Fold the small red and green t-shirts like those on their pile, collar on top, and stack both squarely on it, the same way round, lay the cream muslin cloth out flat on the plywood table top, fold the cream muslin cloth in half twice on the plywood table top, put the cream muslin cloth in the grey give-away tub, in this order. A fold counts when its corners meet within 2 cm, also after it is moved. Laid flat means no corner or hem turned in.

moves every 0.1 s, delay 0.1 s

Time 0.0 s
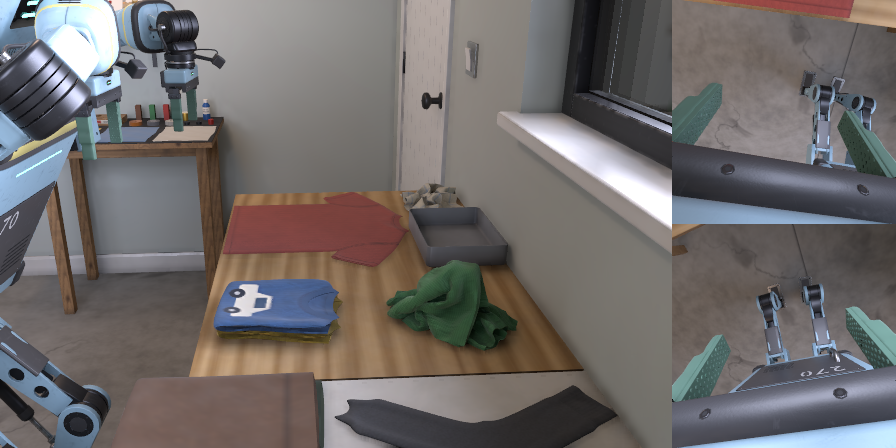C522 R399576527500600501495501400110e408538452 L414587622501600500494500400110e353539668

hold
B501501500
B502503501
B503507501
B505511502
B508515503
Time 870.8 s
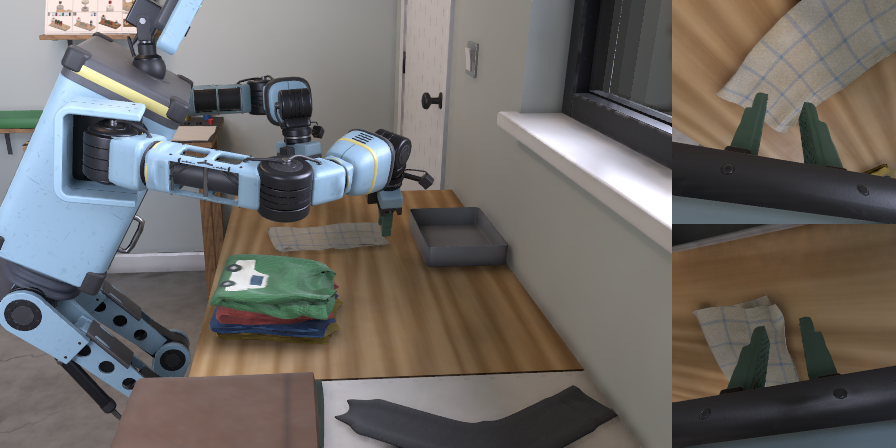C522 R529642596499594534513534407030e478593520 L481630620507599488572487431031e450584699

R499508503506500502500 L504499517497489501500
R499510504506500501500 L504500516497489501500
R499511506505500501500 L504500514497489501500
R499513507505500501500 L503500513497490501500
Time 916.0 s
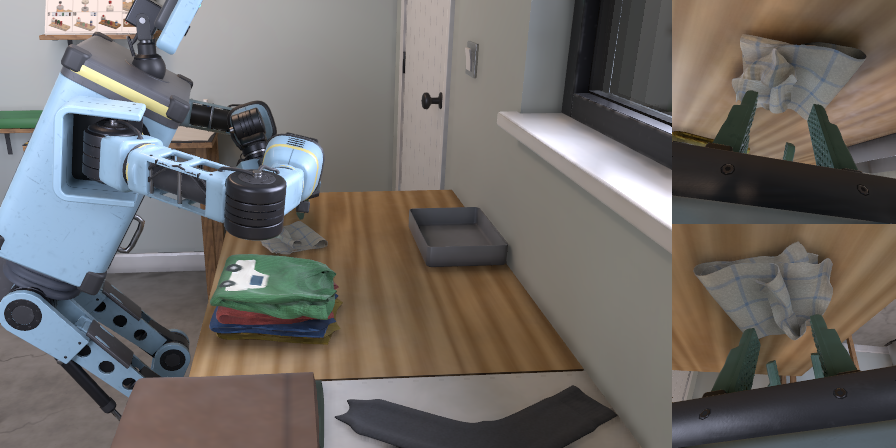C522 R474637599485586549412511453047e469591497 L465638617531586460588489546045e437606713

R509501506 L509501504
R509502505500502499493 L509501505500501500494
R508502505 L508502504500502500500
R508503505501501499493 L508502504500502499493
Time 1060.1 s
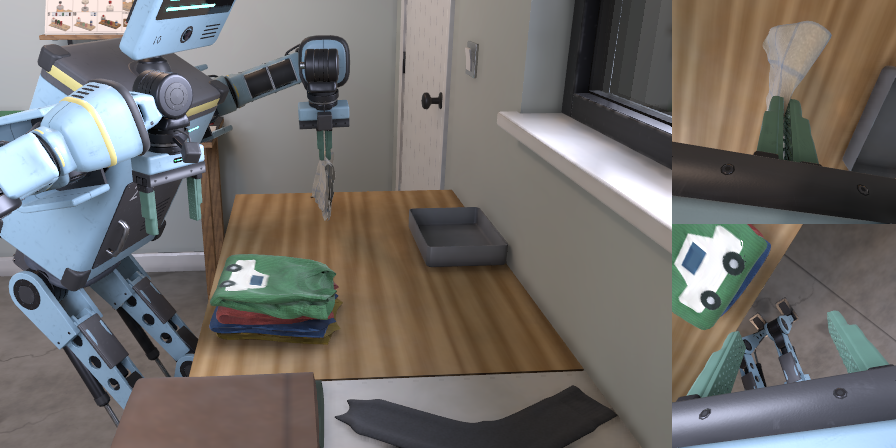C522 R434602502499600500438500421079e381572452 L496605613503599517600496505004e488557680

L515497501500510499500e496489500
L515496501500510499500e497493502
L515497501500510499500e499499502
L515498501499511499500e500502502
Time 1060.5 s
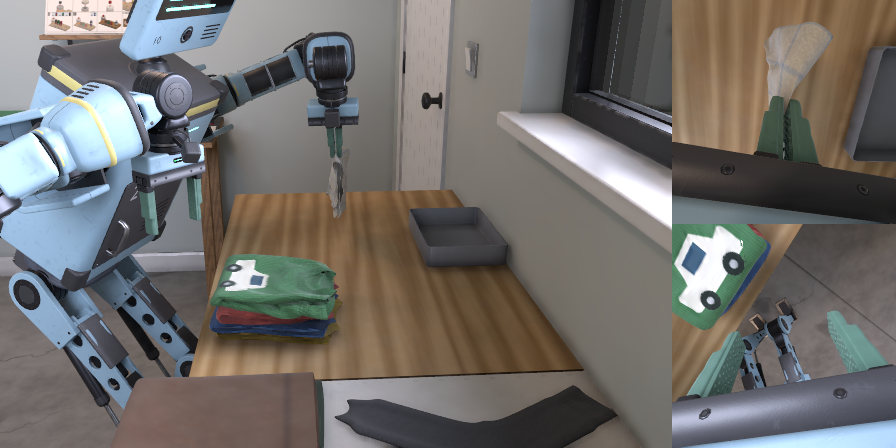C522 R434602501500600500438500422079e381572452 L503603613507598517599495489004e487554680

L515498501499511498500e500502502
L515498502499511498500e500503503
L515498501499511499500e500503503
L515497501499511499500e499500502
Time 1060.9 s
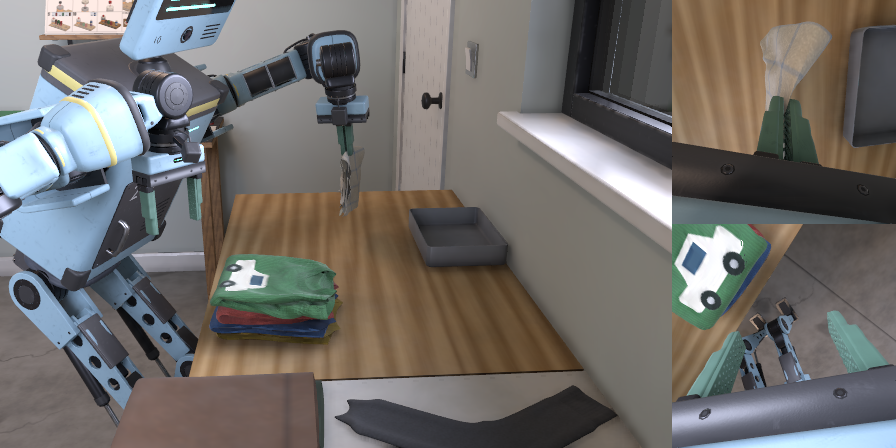C522 R434602502500600500438500421079e381571452 L509603614512598514596492473004e487555682

L515498501499511499500
L515498501499511498500
L515498501499512498500
L515498502499512499500
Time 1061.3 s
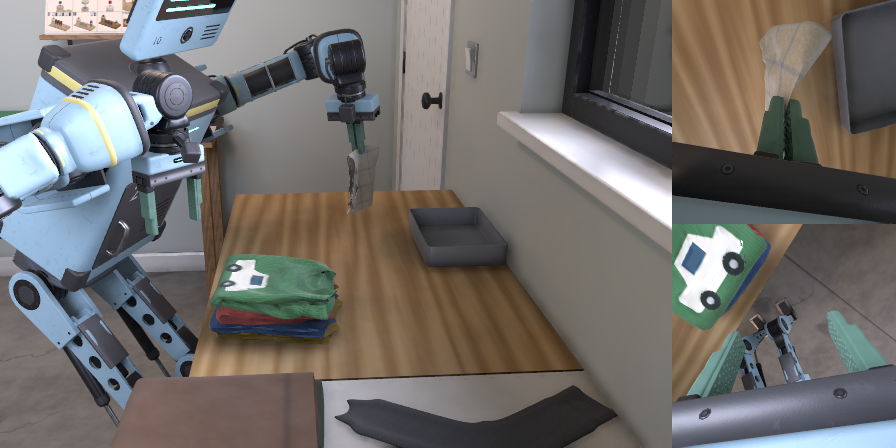C522 R434602502500600500438500422079e381572452 L516602614516598510590490457004e487556683

L515498502499511499500
L515499501499511498500
L515499501500512498500
L516499501499512499500
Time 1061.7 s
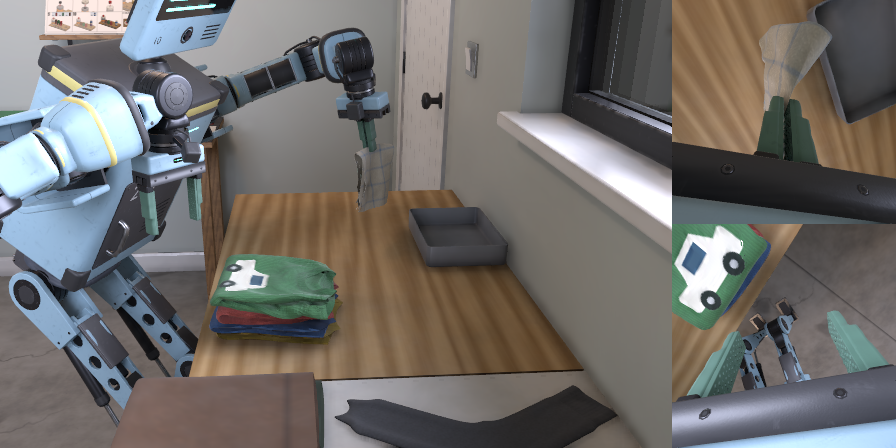C522 R434602502500600500438500422079e381572452 L523601615519598506581488442004e487557684

L516499501499511499500
L516499502499511499500
L516499501499512498500
L516499501499511498500
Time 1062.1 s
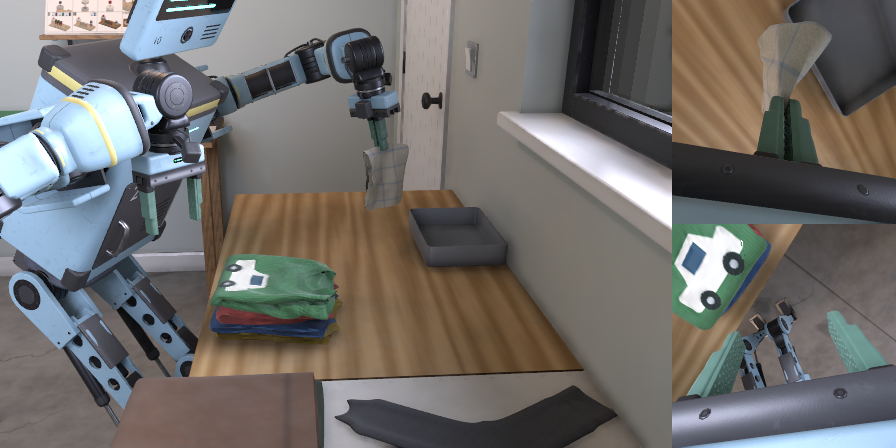C522 R434602502500600500438500421079e381572452 L530600616522598502569486429004e487559685

L516500501499511499500
L516500501499511499500
L517500501498511499500
L517500501498511499500
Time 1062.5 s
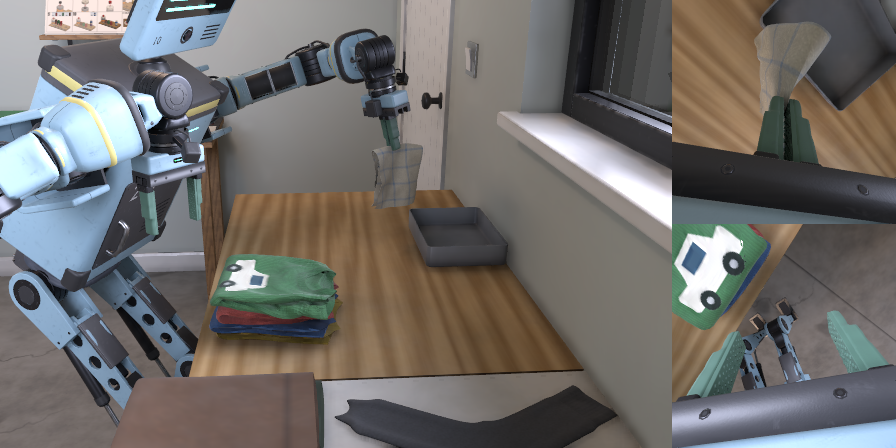C522 R434602502499600500438500421079e381572452 L537600616523597497556484419004e488561685

L517500501498510499500
L516500501498510499500
L516500501498510499500
L516500501498510499500
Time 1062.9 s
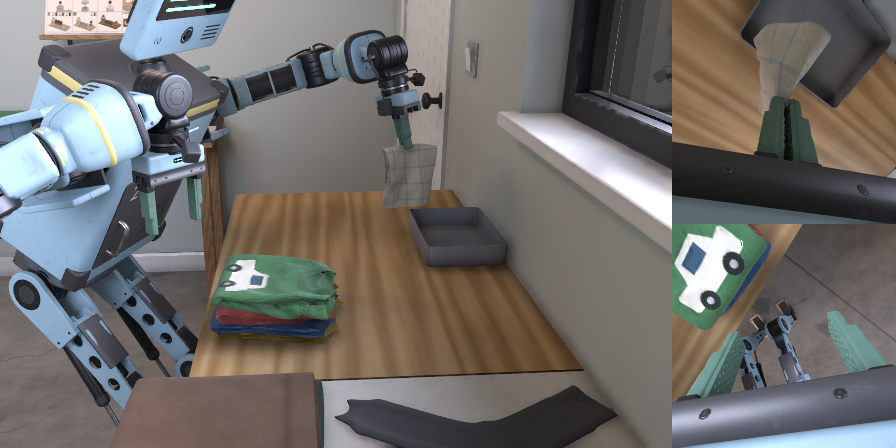C522 R434602502500600500438500422079e381572452 L544600617524597490543481412004e488562684

L517500501498510499500
L517499501498509499500
L516499501499509499500
L515500500499509499500
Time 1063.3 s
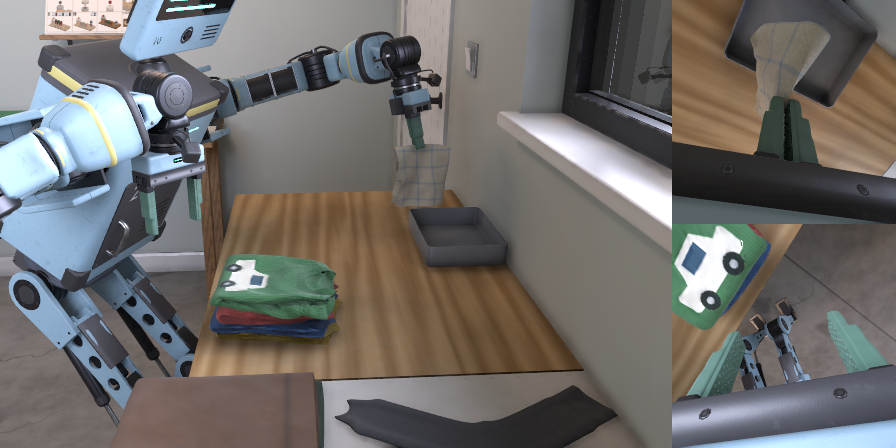C522 R434602502500600500438500422079e381572452 L551600617523596484529478407004e490564682

L515501500498509499500
L516500501498508499500
L515499501499507500500
L515500500499507500500
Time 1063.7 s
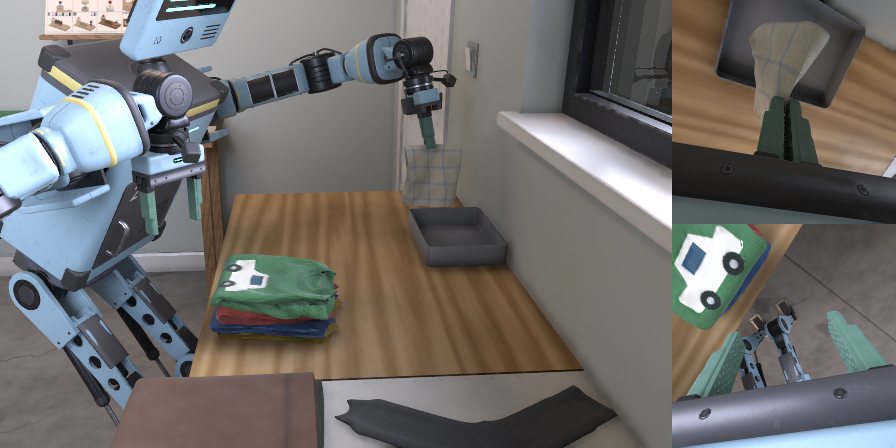C522 R434602502499600500438500422079e381572452 L558600618522596480517476404003e491565678

L515502500499506500500
L515503501499505499500
L515502501499504499500
L514502500499504500500
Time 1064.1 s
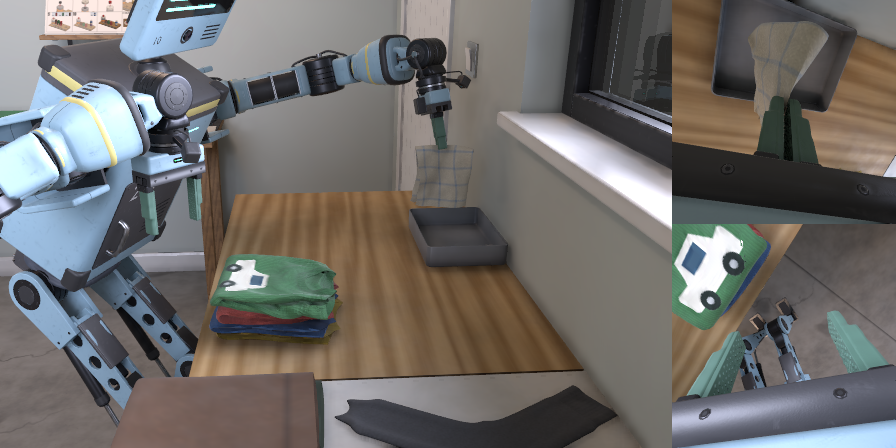C522 R434602502499600500438500422079e381572452 L564601618520595477509475404003e493566673

L513502500499504500500
L508502500
hold
hold
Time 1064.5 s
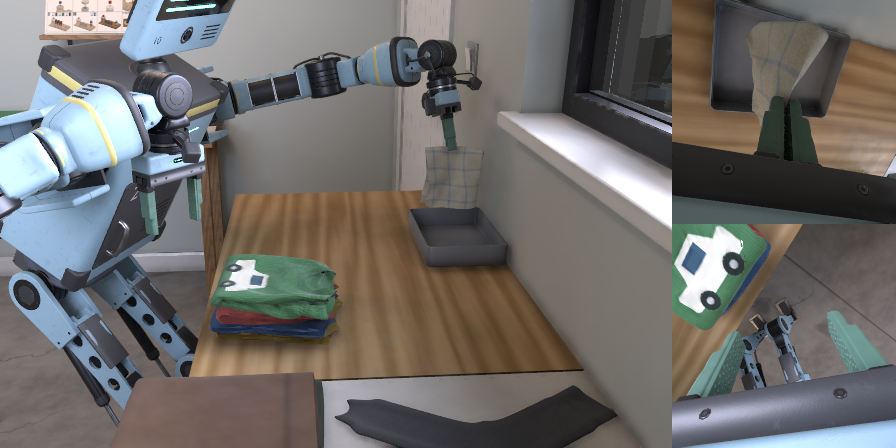C522 R434602501499600500438500421079e381572452 L569602618519595475505474404003e494566669

hold
hold
hold
hold
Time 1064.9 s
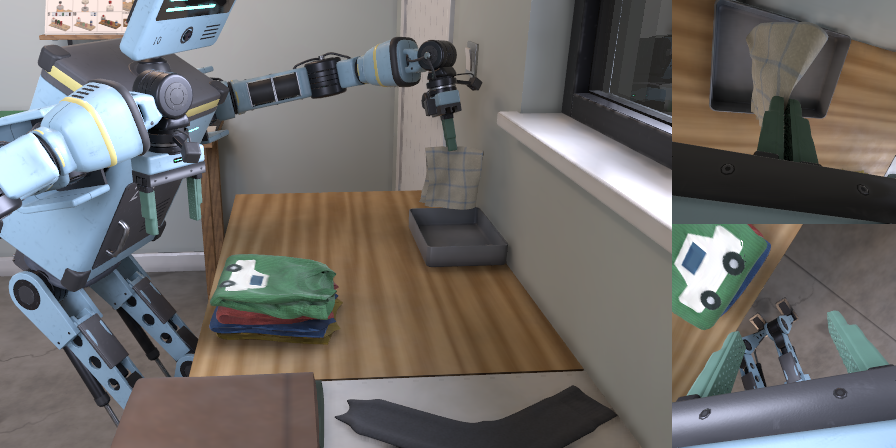C522 R434602502499600500438500421079e381572452 L569602618519595475505474404003e494566669

hold
L500500500500501500500
hold
hold
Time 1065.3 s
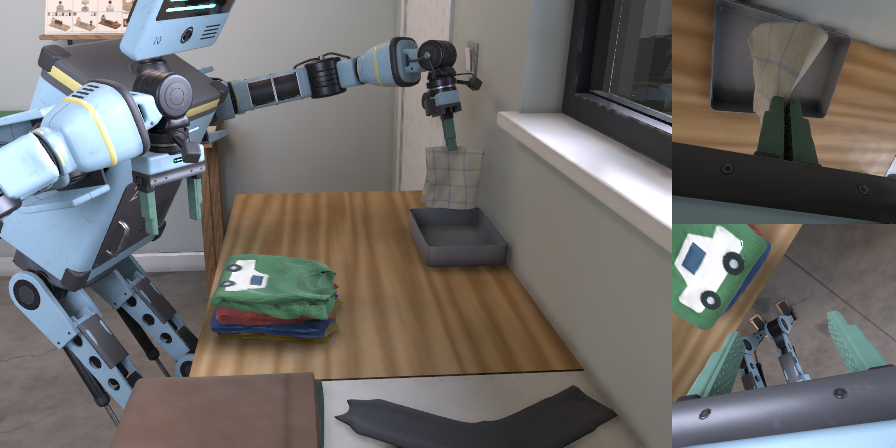C522 R434602502499600500438500422079e381572452 L569602618519595475504474404003e494566669

hold
hold
hold
hold
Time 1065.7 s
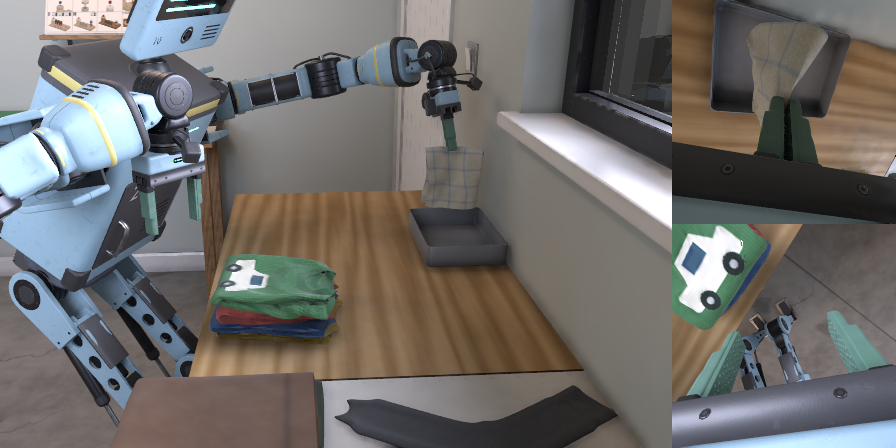C522 R434602502499600500438500422079e381572452 L569602618519595475504474403003e494566669

hold
L501502501
L502504503
L503506504
L503507504
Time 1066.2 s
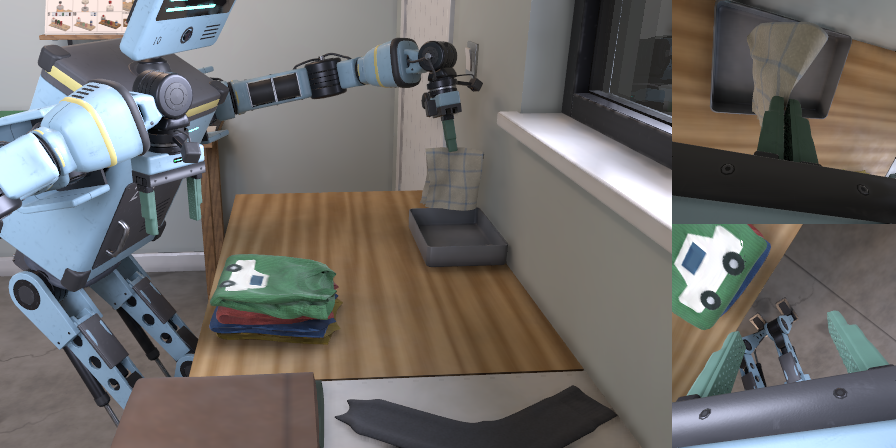C522 R434602502499600500438500422079e381572452 L569603619519595475504474403003e494567670

L502507503
L502507504
L502508504
L502509504
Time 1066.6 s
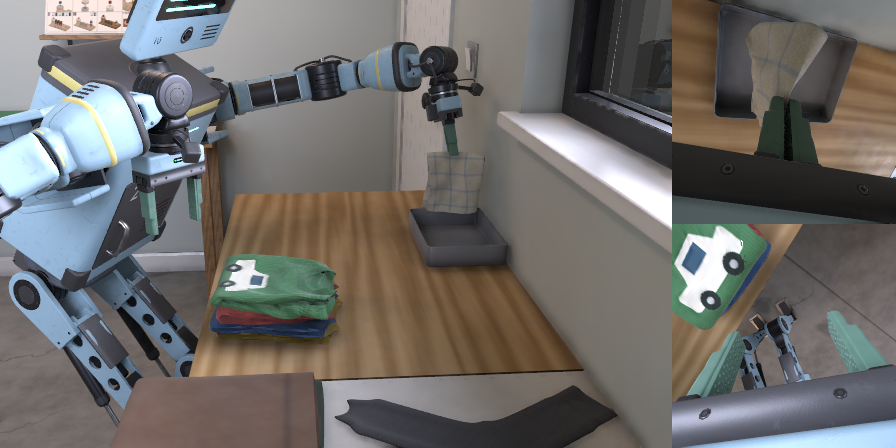C522 R434602502500600500438500422079e381572452 L570606620519595475504474403003e494569670

L502509504
L501508504
L500509505
L500510505
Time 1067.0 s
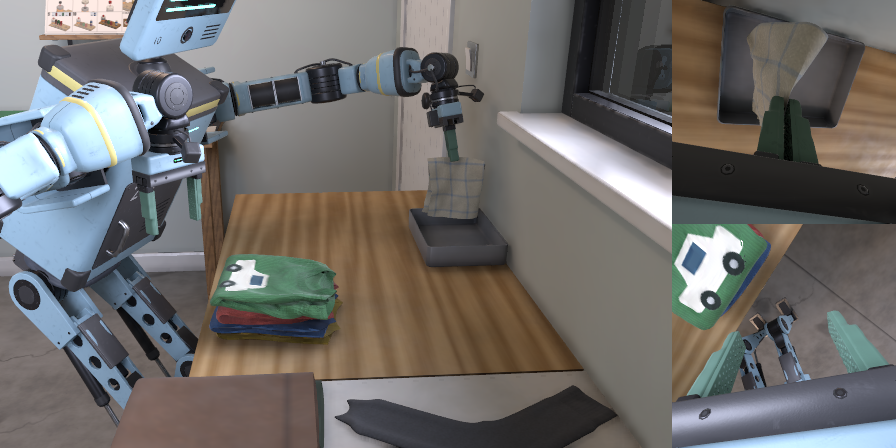C522 R434602502499600500438500422079e381572452 L571610622519595475504474403003e494571672

L500510505
L500510505
L500511505
L500511505
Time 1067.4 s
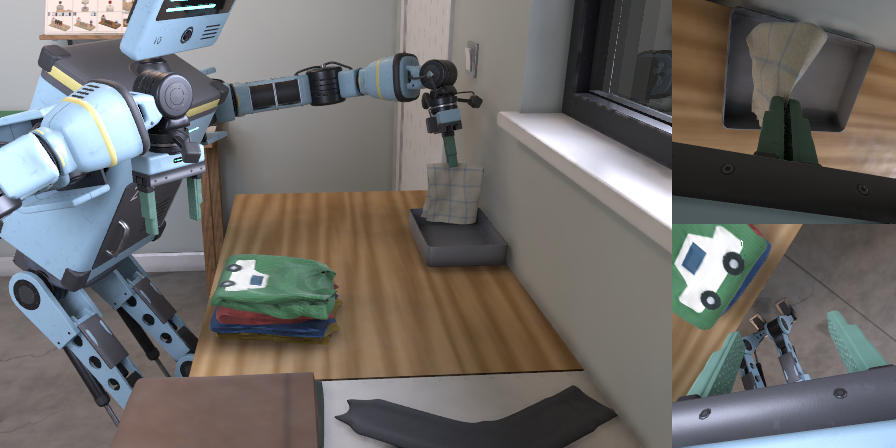C522 R434602502500600500438500422079e381572452 L571615624518595475504474403003e493573674

L500512503
L500512501
L500513499
L500513498
